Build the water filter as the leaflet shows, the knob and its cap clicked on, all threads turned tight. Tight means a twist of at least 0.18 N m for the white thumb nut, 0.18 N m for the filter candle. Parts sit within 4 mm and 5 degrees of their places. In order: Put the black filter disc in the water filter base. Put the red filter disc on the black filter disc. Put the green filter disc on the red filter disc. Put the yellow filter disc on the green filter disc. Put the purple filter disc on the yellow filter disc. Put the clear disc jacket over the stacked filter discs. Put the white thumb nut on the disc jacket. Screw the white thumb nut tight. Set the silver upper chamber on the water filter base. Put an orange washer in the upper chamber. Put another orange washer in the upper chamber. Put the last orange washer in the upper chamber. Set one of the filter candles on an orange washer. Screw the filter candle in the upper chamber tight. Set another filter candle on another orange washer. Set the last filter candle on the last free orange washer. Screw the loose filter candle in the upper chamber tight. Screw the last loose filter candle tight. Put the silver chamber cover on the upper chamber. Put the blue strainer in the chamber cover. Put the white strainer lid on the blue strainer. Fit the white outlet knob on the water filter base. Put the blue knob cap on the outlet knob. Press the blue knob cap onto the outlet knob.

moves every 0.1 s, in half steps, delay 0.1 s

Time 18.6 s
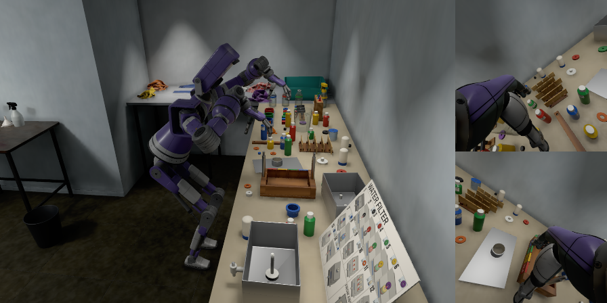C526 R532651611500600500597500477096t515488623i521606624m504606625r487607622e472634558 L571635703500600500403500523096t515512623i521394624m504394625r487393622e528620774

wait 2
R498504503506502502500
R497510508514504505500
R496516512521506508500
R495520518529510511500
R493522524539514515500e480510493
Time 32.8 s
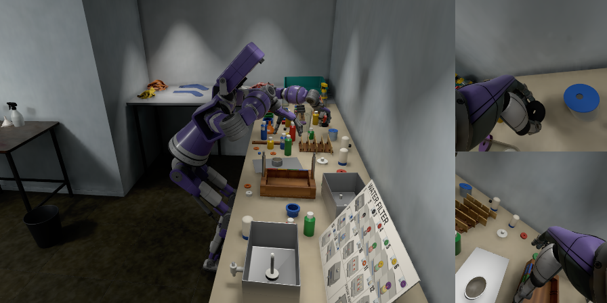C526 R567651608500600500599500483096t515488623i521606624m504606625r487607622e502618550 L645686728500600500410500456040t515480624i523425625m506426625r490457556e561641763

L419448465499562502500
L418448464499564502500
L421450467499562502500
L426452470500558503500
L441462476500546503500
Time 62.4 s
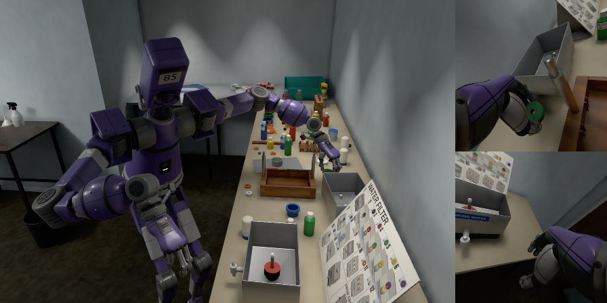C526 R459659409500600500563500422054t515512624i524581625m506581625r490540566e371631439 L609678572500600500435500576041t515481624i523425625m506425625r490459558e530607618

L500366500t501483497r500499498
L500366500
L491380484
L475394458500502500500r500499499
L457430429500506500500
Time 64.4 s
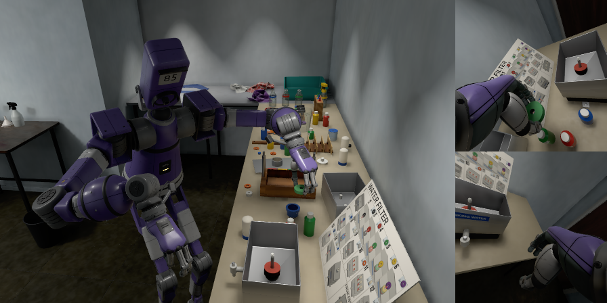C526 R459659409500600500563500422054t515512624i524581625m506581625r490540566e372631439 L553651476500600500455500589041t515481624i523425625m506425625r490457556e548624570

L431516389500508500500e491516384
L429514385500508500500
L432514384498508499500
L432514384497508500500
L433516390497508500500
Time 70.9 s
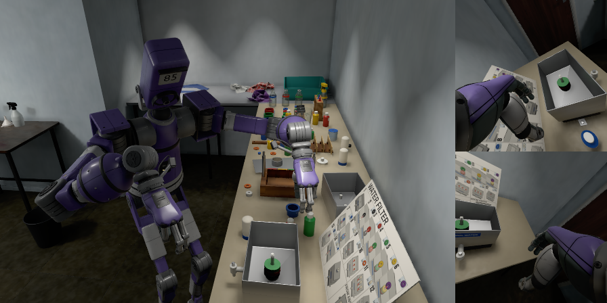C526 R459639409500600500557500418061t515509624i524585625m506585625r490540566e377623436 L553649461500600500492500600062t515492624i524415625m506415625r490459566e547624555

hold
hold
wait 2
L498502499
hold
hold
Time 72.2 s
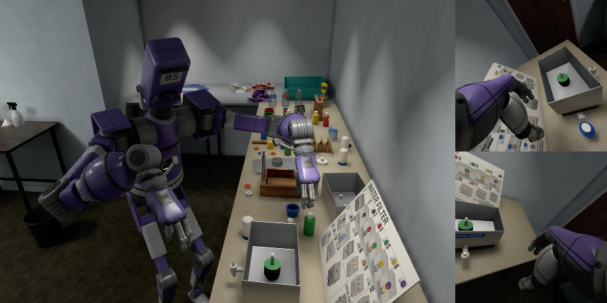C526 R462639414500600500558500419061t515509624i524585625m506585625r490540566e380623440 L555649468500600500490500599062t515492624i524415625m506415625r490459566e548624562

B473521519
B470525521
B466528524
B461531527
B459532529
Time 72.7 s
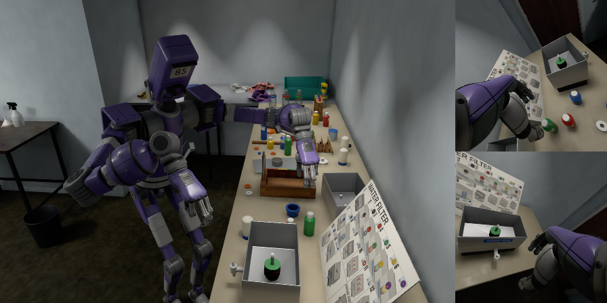C526 R475639440500600500565500424061t515509624i524585625m506585625r490540566e391623459 L563649502500600500481500598062t515492624i524415625m506415625r490459566e548624595

B457534530
B455535532
B454536532
B453537533
L499498502 B454536532
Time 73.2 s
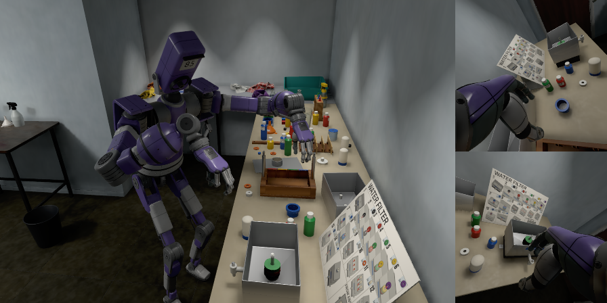C526 R489639479500600500573500432061t515509624i524585625m506585625r490540566e403623487 L569649551500600500470500595062t515492624i524415625m506415625r490459566e543624641

B455535531
B456534531
B459532529
B461531527
B466528524
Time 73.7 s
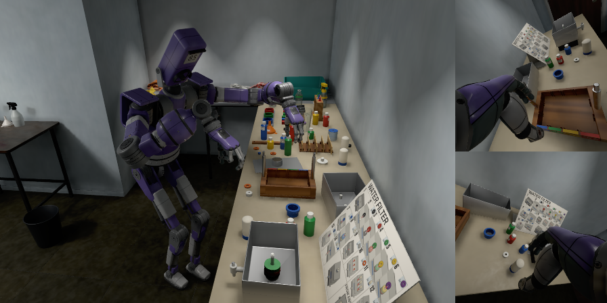C526 R498639516500600500581500441061t515509624i524585625m506585625r490540566e412623515 L569649596500600500459500591062t515492624i524415625m506415625r490459566e533624683

B470524522
B474521519
B478518515
B484513511
B489509508
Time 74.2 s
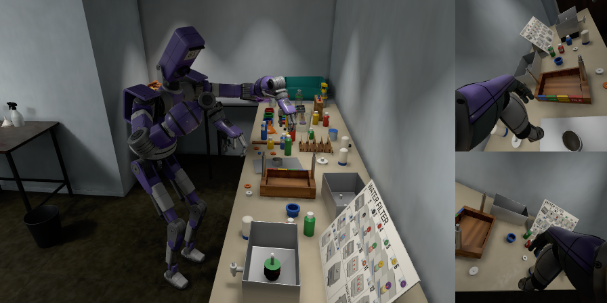C526 R501639539500600500584500446061t515509624i524585625m506585625r490540566e415623531 L567649623500600500453500588062t515492624i524415625m506415625r490459566e525624707

B494505504
B499502501
B501503502
B501506504
B500510506
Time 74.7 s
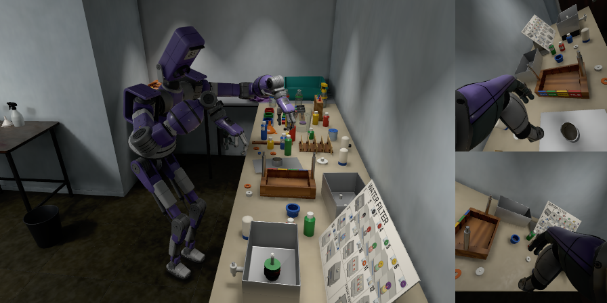C526 R503639541500600500585500447061t515509624i524585625m506585625r490540566e417623534 L568649627500600500452500588062t515492624i524415625m506415625r490459566e525624711

B501513507
B501516509
B501519510
B501522512
B502525514
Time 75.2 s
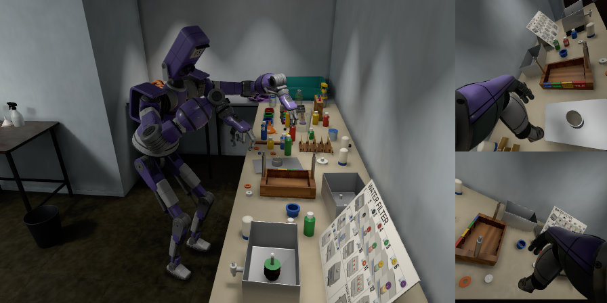C526 R512639552500600500587500450061t515509624i524585625m506585625r490540566e427623542 L574649640500600500449500586062t515492624i524415625m506415625r490459566e528624723

B502527515
B502529516
B502531518
B502533519
B502534519
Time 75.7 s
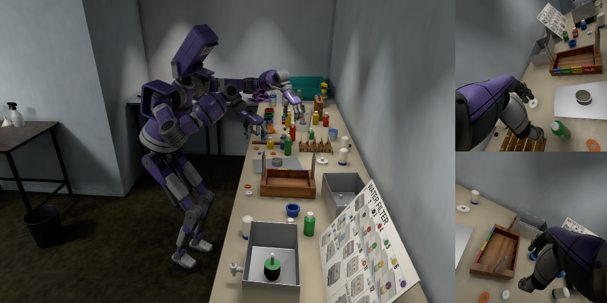C526 R528639573500600500590500456061t515509624i524585625m506585625r490540566e443623556 L584649664500600500444500583062t515492624i524415625m506415625r490459566e533624743

B503536520
B503537521
B503539522
B502539522
B502540522
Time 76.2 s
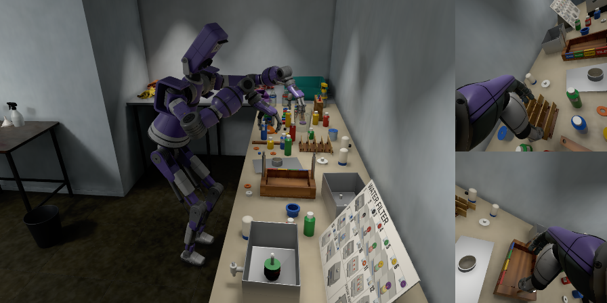C526 R546639599500600500593500463061t515509624i524585625m506585625r490540566e463623576 L595649695500600500437500578062t515492624i524415625m506415625r490459566e537624770

B502540522
B503539522
B503539522
B502538521
B502537521
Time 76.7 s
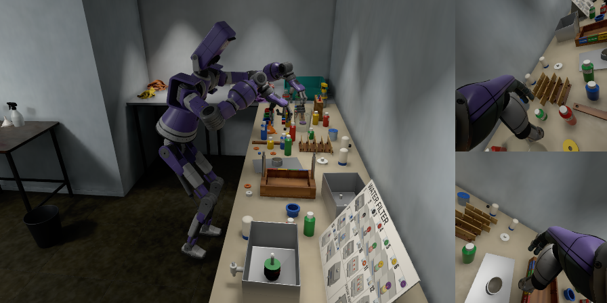C526 R563639628500600500596500471061t515509624i524585625m506585625r490540566e482623598 L603649728500600500431500572062t515492624i524415625m506415625r490459566e540624798

B502536521
B503535520
B503534519
B502532517
B502529516
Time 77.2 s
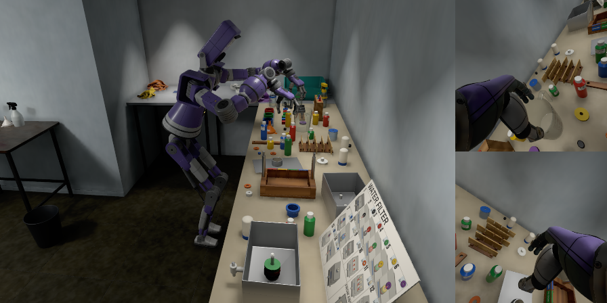C526 R575639655500600500598500478061t515509624i524585625m506585625r490540566e497623619 L608649757500600500426500567062t515492624i524415625m506415625r490459566e540624822

B502527515
B502524514
B501522513
B501519511
B501516509
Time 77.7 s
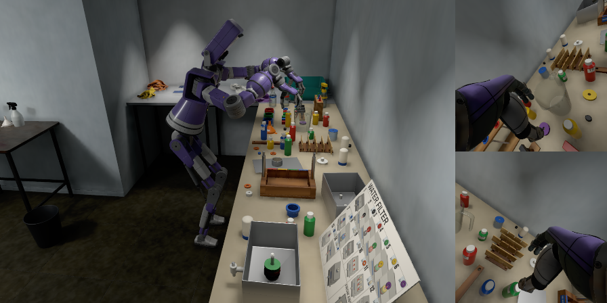C526 R583639674500600500599500483061t515509624i524585625m506585625r490540566e506623634 L610649778500600500423500563062t515492624i524415625m506415625r490459566e539624839

B501514507
B501510506
B501508504
hold
hold
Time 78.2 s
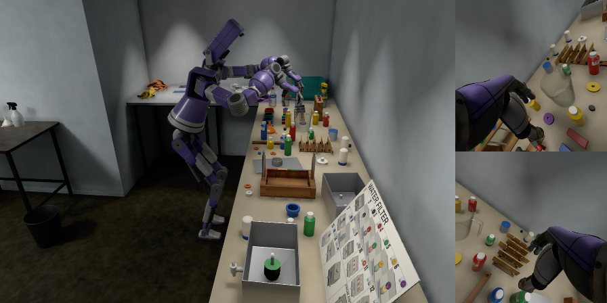C526 R585639682500600500599500485061t515509624i524585625m506585625r490540566e509623640 L611649786500600500421500562062t515492624i524415625m506415625r490459566e538624846

hold
hold
hold
hold
R504520525
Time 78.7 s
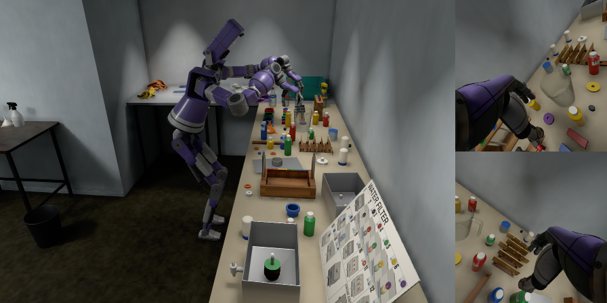C526 R585639681500600500599500485061t515509624i524585625m506585625r490540566e509623640 L611649785500600500421500562062t515492624i524415625m506415625r490459566e538624845

R509540550
R513558572
R515566584
R515574591
R515574591
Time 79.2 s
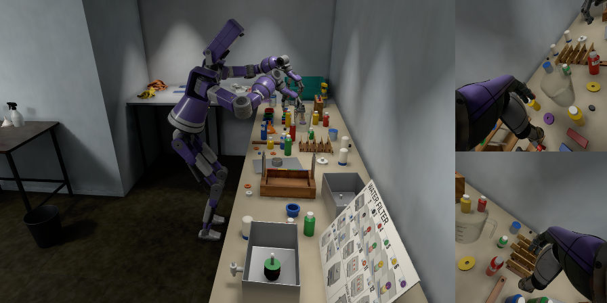C526 R588654700500600500599500485061t515509624i524585625m506585625r490540566e518632650 L611649785500600500421500562062t515492624i524415625m506415625r490459566e538624845

R515574591e537534555
R514574592e534532560
R515574594e532536566
R514574588e526538567
R511586568e514542554
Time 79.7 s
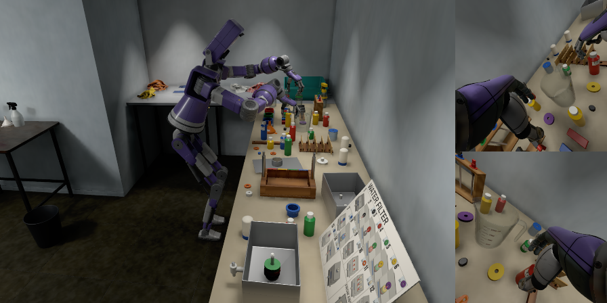C526 R592675725500600500599500485061t515509624i524585625m506585625r490540566e526641667 L611649785500600500421500562062t515492624i524415625m506415625r490459566e538624845

R507586542e499538536
R502576518
R501558506
R500534500
hold
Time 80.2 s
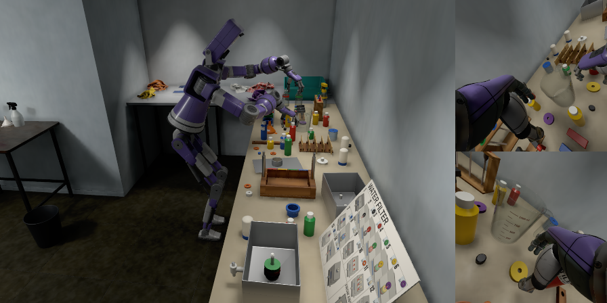C526 R593692731500600500599500485061t515509624i524585625m506585625r490540566e525649672 L611649785500600500421500562062t515492624i524415625m506415625r490459566e538624845

hold
hold
hold
R498524499
R498546499
R498552499
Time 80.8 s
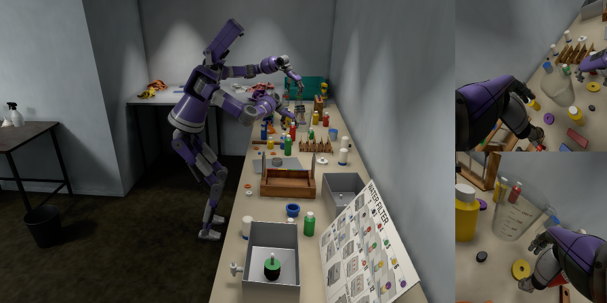C526 R593697731500600500599500485061t515509624i524585625m506585625r490540566e524651672 L611649785500600500421500562062t515492624i524415625m506415625r490459566e538624845

R500546500
R500528500
hold
hold
Rt500504500i500497500m500497500 L512526496500504500500
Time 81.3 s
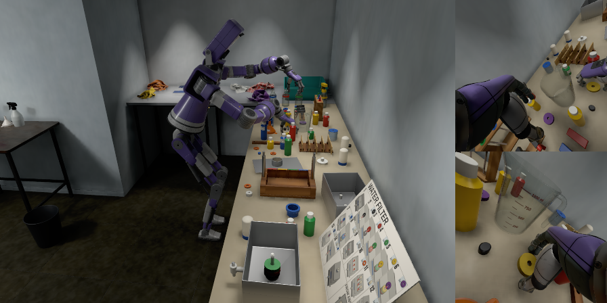C526 R593703731500600500599500485061t515509624i524585625m506585625r490540566e522654673 L611649785500600500421500562062t515492624i524415625m506415625r490459566e538624845

Rt500509500i500491500m500492500 L525556493500508500500
Rt500513500i500488500m500488500 L537582489500512500500
Rt500507500i500492500m500492500 L544590487500512500500
Rt500504500i500498500m500498500 L545598485500514500500
Rt501510498i499497499m500497498r500501498 L545602485500514500500
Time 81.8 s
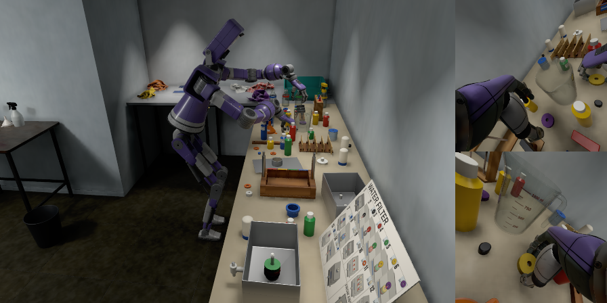C526 R593703731500600500599500485043t515517625i524575625m506576626r490540566e522654673 L620670782499600500429500570062t515492624i524415625m506415625r490459566e542633837

Rt501517497i499494499m500494498r500500497 L540594489501512498500
Ri499493499m500493498 L533590491501510498500
Rt501516497i499490499m500491498r500500497 L519572494
Rm500490498r500500497 L507552497498502499500
L500528500
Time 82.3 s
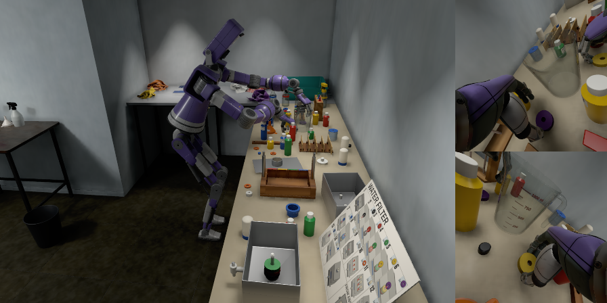C526 R593703731500600500599500485040t515520624i524575625m506576625r490540562e522654673 L627691780499600500434500575062t515492624i524415625m506415625r490459566e545640826

R500496500t501517497m500491498r500501497 L500510500
R500468500e510482492 L502500501501500498500
R501434498e517468490 L500500500
R500406500m500492498r500501497e521460490
R498390496e520454489
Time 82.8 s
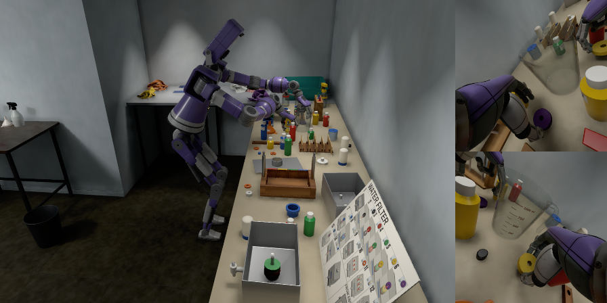C526 R593690731501600500599499485040t515519624i524575625m506575625r490541558e525648671 L627692780500600500434500575062t515492624i524415625m506415625r490459566e545641826

R488394475e509456472
R477406450500498503500e493460451
R461444419500496503500e465474424
R452470398500494500500
R446492392500494500500t500517496r500501500
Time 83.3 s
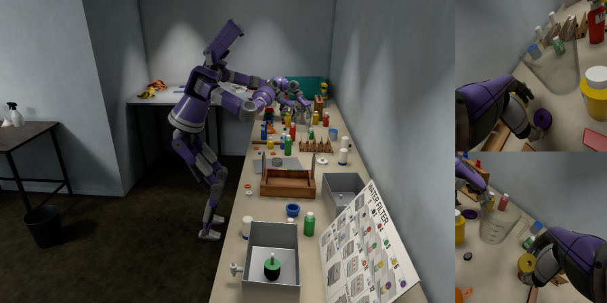C526 R585671714500600500599500488040t515519624i524575625m506575625r490542556e519640655 L627692780500600500434500575062t515492624i524415625m506415625r490459566e545641826

R448494393499494502500
R450494397499494502500
R453492404500494500500e411470428
R462494425e429470448 Le502492501
R473496447500498503500
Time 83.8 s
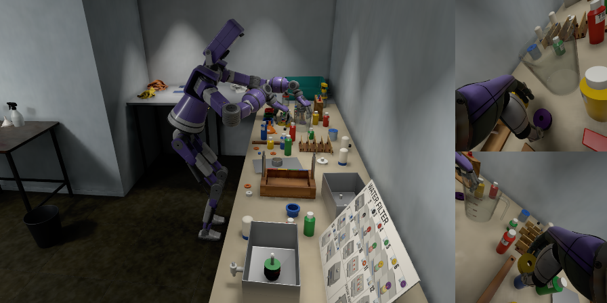C526 R572669688501600500600499493040t515519624i524575625m506575625r490543556e497634635 L627692780500600500434500575062t515492624i524415625m506415625r490459566e545640826

R488498472
R497502490
hold
R500500500
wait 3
L501498498
hold
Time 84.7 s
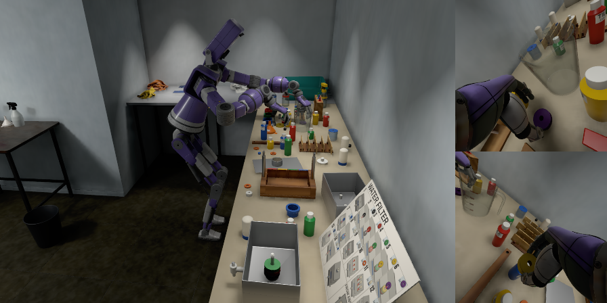C526 R571669684499600500600501493040t515519624i524575625m506575625r490543556e493633633 L627692780500600500434500575062t515492624i524415625m506415625r490459566e545640826

hold
hold
L499526502
L498550503
L500556503
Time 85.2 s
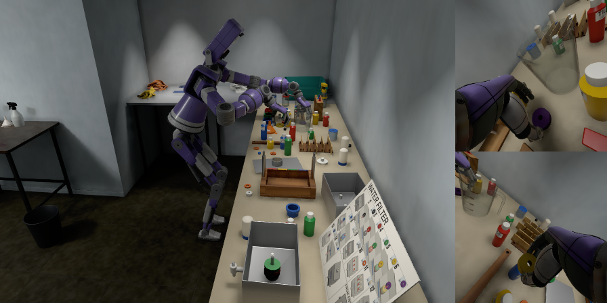C526 R571669685499600500600501493040t515519624i524575625m506575625r490543556e493633633 L627697780500600500434500575062t515492624i524415625m506415625r490459566e544642825

L500546500
L500528500
Rt502517496
hold
hold
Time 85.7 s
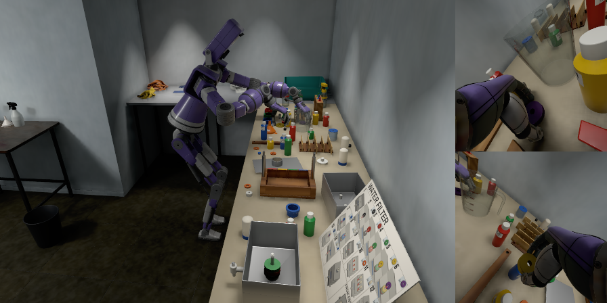C526 R571669685499600500600501493040t515520624i524575625m506575625r490543556e493633633 L627703780500600500434500575062t515492624i524415625m506415625r490459566e544645823

R512476496500502500500 Lt500493500i500506500m500506500
R525448496500504500500 Lt500487500i500512500m500511500
R538424495500506500500 Lt500487500i500512500m500512500
R543414494498506499500 Lt500499500i499501500m500501500
R543410494500506497500 Lt500495500i499501500m500501500r500500499
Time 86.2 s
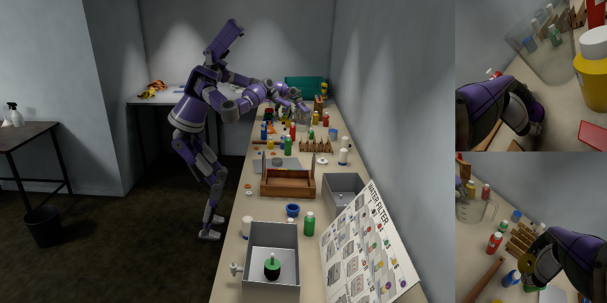C526 R578654683500600500599500489040t515520624i524575625m506575625r490543556e501629636 L627703780500600500434500575043t515483624i524424625m506424625r490459566e544645823

R538418495501506498500 Lt501488498i499505499m500503498r500500497
R531436495500506500500e534466514 Lt501482497i499509499m500508498
R522452496e527474514 Lt501485497r500500497
R513474499498502499500e514486508 Lt501484497i499510498m500509498r500500497
R506492499
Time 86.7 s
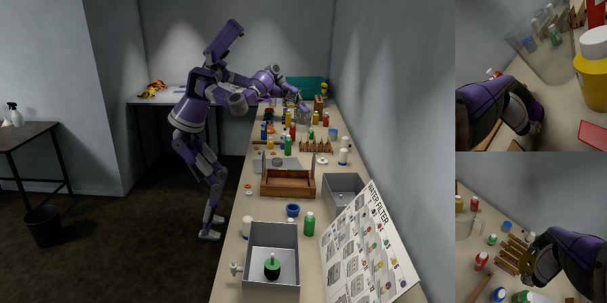C526 R585639682500600500599500485040t515520624i524575625m506575625r490543556e509622640 L627703780500600500434500575041t515480624i524424625m506425625r490459562e544645823

Lr500500497
L500494500i499509499r500499497
L500464500
L500426500t502483497m500507499r500499497
L494394501
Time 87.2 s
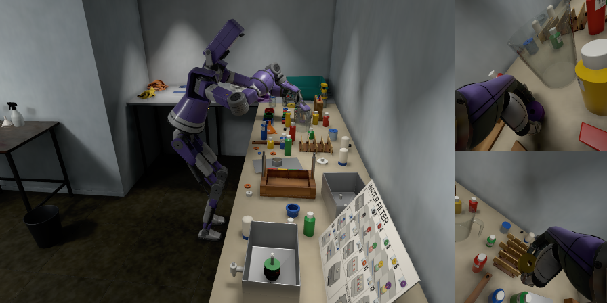C526 R585639682501600500599499485040t515520624i524575625m506575625r490543556e509622640 L627696780500600500434500575041t515481624i524425625m506425625r490458558e544642825

L487378501500496500500e501450540
L472370505500478500500m500508498r500499499e493448556
L457378506500462503500e481454562
L445386508499456502500
L445390508499456502500
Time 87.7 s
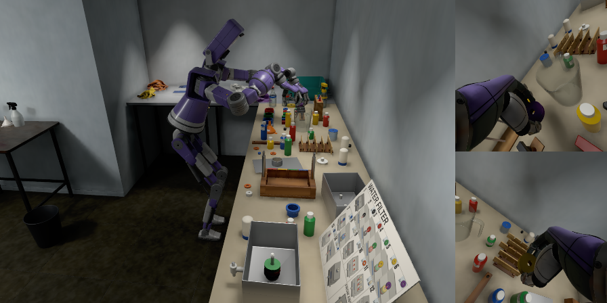C526 R585639682500600500599499485040t515520624i524575625m506575625r490543556e509622640 L619663782500600500419500558041t515480624i524425625m506425625r490457556e541630840

L454412507499464502500
L468438504499474502500
L483468503502486501500
hold
hold
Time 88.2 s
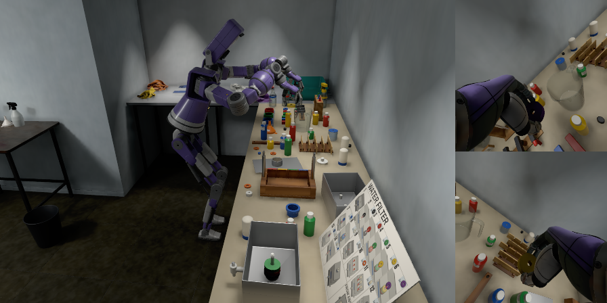C526 R585639682501600500599499485040t515520624i524575625m506575625r490543556e509622640 L611649783500600501408500540041t515480624i524425625m506425625r490457556e540625844

hold
L500498500
B500498499
B500495497
B499492496
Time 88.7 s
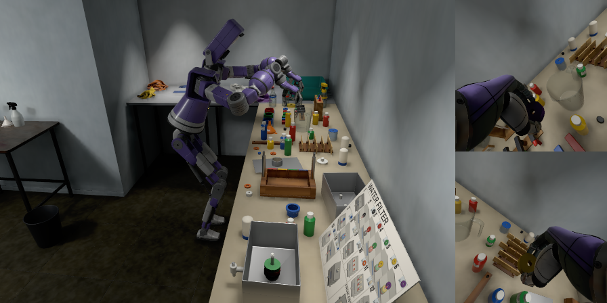C526 R585639681501600499599499485040t515520624i524575625m506575625r490543556e509622639 L611649782500600501409500541041t515480624i524425625m506425625r490457556e540625842

B499489494
B499486492
B499483491
B498480489
L500500497 B498477488
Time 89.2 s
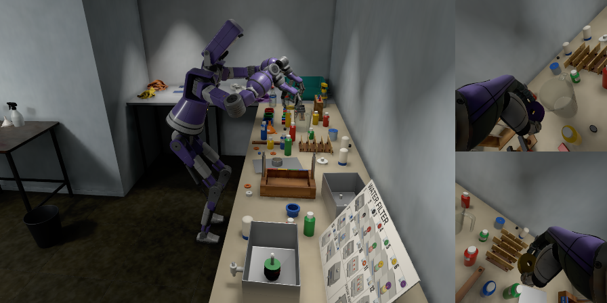C526 R581639669501600499598499482040t515520624i524575625m506575625r490543556e503622629 L610649769500600501410500543041t515480624i524425625m506425625r490457556e541625832

B498475486
B497472485
R500500497502500501500 B497470484
B497468483
B497466481
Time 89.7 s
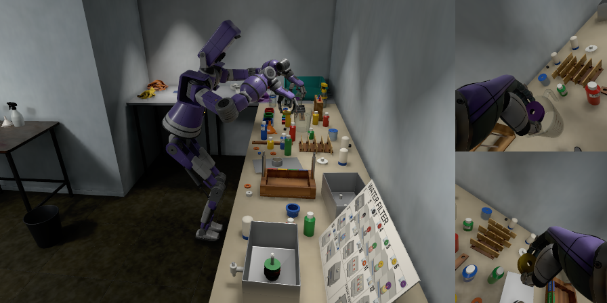C526 R572639647500600500597500476040t515520624i524575625m506575625r490543556e492622612 L607649745500600501413500549041t515480624i524425625m506425625r490457556e541625812

Rt500517497i500491498 B497465480
B497463479
B496462479
B496461479
B496460479
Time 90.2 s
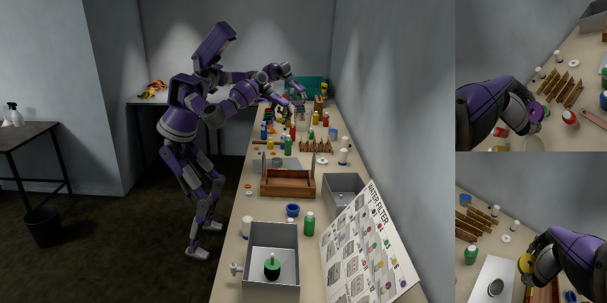C526 R558639619500600500595500469040t514519624i525574625m506575625r490543556e476622590 L600649713500600501417500555041t515480624i524425625m506425625r490457556e540625785

B497461479
Rt503517497 B497460478
B496460478
B496461479
B496462479
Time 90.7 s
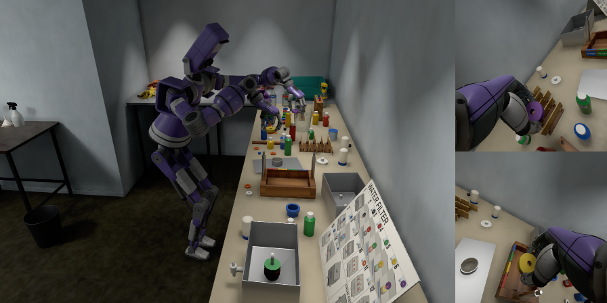C526 R541639590500600500592500461040t515519624i525574625m506575625r490543556e457622568 L591649681500600501421499562041t515480624i524425625m506425625r490457556e537625758

B497463480
B497465481
B497466481
B497467482
R499500502 B497469483
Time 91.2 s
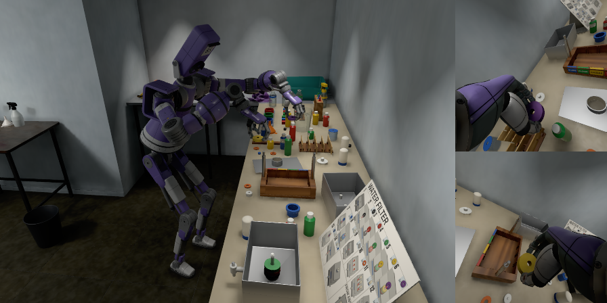C526 R524639566500600500589500455040t515519624i525574625m506575625r490543556e439622550 L581649653500600501426500567041t515480624i524425625m506425625r490457556e533625733

B497472484
B498475486
B498477488
B498480489
B498482490
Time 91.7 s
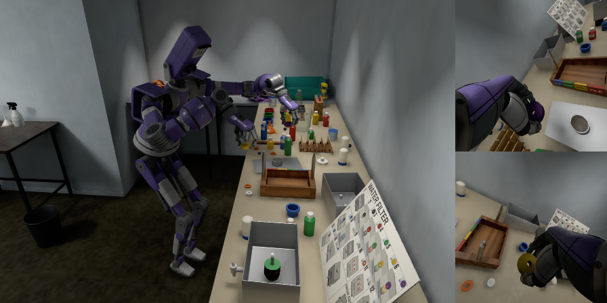C526 R511639549500600500587500450040t515519624i525574625m506575625r490543556e425622538 L572649633500600501430499571041t515480624i524425625m506425625r490457556e528625716

B499486492
B499489494
B500492496
B500495498
hold
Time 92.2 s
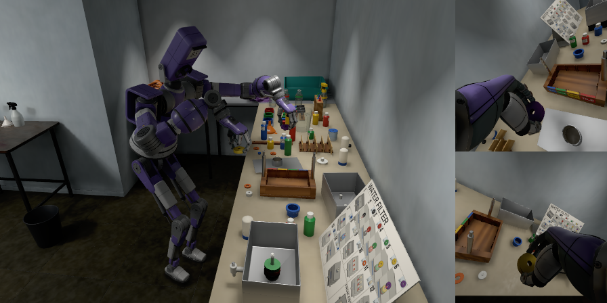C526 R506639543500600500586500448040t515519624i525574625m506575625r490543556e419622533 L568649625500600501431500572041t515480624i524425625m506425625r490457556e526625709

B503497498
B508493494
B514489490
B519484487
B524480485
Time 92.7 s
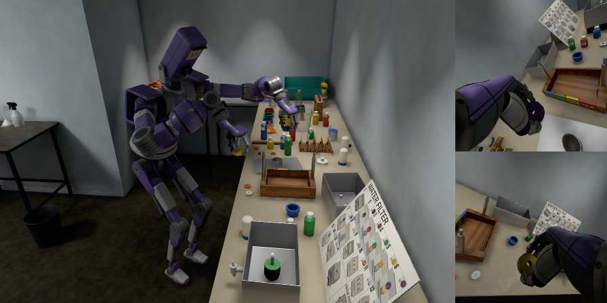C526 R505639534500600500584500446040t515519624i525574625m506575625r490543556e418622526 L570649615500600501433500574041t515480624i524425625m506425625r490457556e529625700

B528476482
Lt503484497i499510498 B532472479
B536468475
B538467474
B541465472
